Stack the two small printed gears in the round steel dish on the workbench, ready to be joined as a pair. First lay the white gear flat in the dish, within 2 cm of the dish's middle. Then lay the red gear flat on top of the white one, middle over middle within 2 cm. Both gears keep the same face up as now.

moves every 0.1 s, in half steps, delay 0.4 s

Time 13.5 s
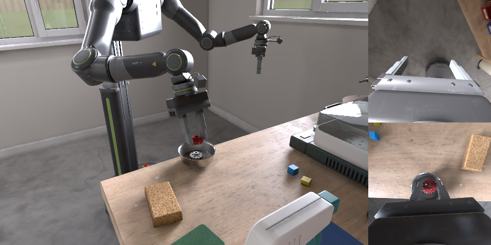C524 R504584409520593470418500443037e424539450 L595583593500600500471500404110e529544621

R500496502
R500498502
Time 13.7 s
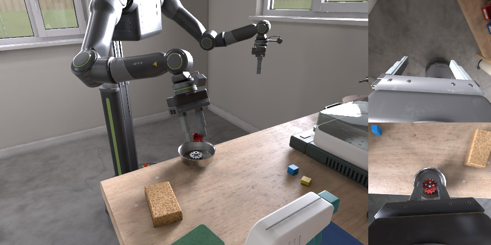C524 R504584413520593470418499443037e423541451 L595583593500600500471500404110e529544621

R500510502
R498522502
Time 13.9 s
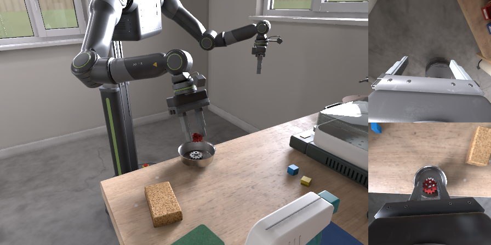C524 R504585413520593470418500443037e423541452 L595583593500600500471500404110e529544621

R497528503
R497530503
R498528502
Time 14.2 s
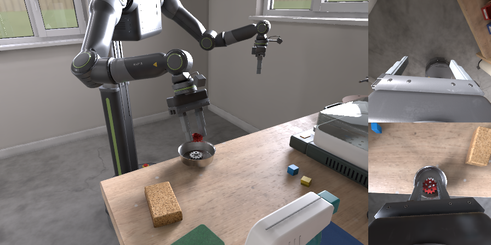C524 R504585413520593470418500443037e423541452 L595583593500600500471500404110e529544621

R498522502
R499514504
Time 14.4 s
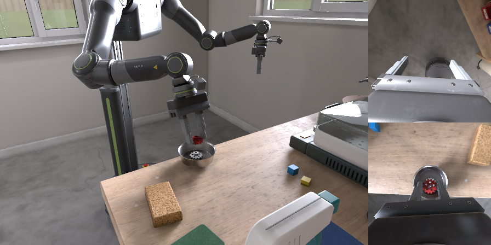C524 R504588413520593470418500443037e423542453 L595583593500600500471500404110e529544621

R499508504500498500513
R498504502
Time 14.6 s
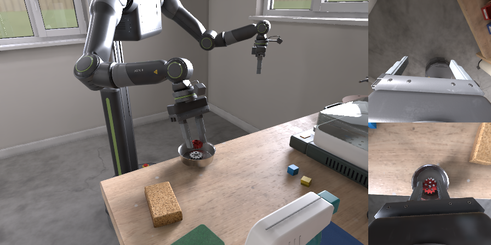C524 R504591413520593470418500443037e423544454 L595583593500600500471500404110e529544621

hold
hold
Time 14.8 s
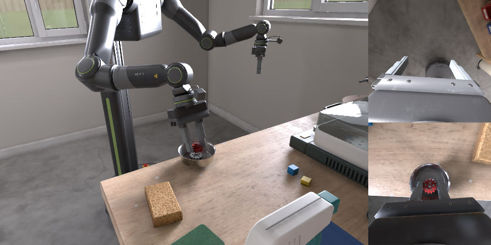C524 R504594413520593470418500443037e424546455 L595583593500600500471500404110e529544621

hold
hold
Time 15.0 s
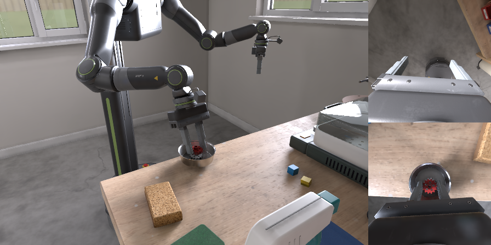C524 R504595413521593470418500442037e424546456 L595583593500600500471500404110e529544621

hold
hold
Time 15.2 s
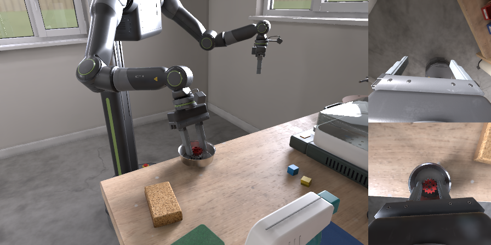C524 R504596413521593471419500442047e424546456 L595583593500600500471500404110e529544621

hold
hold
R500498500
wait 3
